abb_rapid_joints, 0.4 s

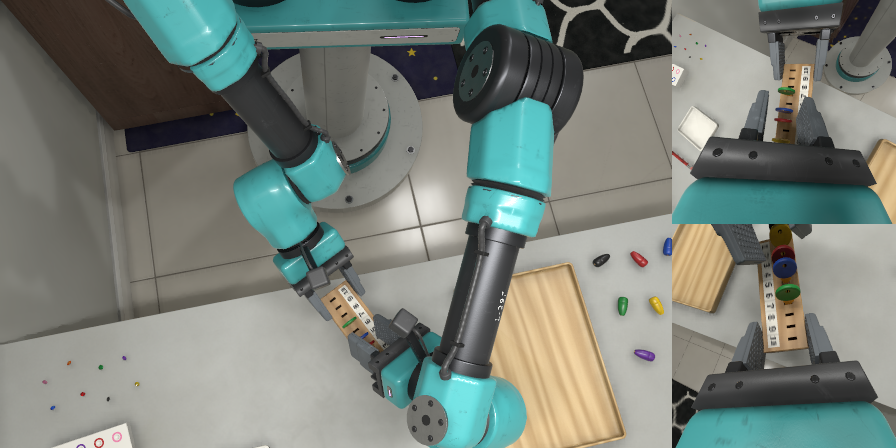R joints -19 44 118 -1 -27 157, 650 -16 101, 67 47 -58, 58 -82 0, 50. L joints -10 66 45 29 98 38, 714 25 151, -52 -63 -58, -54 77 -35, 37. Camera 774 -25 1007, -25 1 -97, 3 100 0
T_ROB_R: MoveAbsJ [-19.1,44.4,117.9,-1.0,-27.4,156.8], vmax, fine, tool0;
T_ROB_R: g_MoveTo 49.7;
T_ROB_L: MoveAbsJ [-10.3,66.2,44.7,28.7,97.9,38.3], vmax, fine, tool0;
T_ROB_L: g_MoveTo 36.9;

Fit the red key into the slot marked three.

T_ROB_R: MoveAbsJ [-19.1,44.3,118.1,-1.2,-27.7,157.0], vmax, fine, tool0;
T_ROB_R: g_MoveTo 39.7;
T_ROB_L: MoveAbsJ [-9.8,67.3,44.3,29.0,97.5,38.1], vmax, fine, tool0;
